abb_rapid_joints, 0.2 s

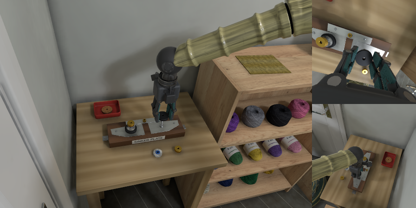R joints 138 23 34 104 -48 -57 61, 730 -131 924, 1 0 -100, -27 -96 0, 43. Torso joints 501. Base. Camera 242 250 1512, 61 -43 -66, -52 -85 7
MoveAbsJ [138.5,23.2,34.3,104.0,-47.5,-57.4,60.8], vmax, fine, tool0;
g_MoveTo 42.9;
Set_torso [500.7];
Set_base [0.0,0.0,0.0];

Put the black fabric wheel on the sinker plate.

MoveAbsJ [138.5,22.9,33.8,104.1,-47.2,-57.0,62.2], vmax, fine, tool0;
g_MoveTo 38.2;
Set_base [0.1,0.0,0.0];
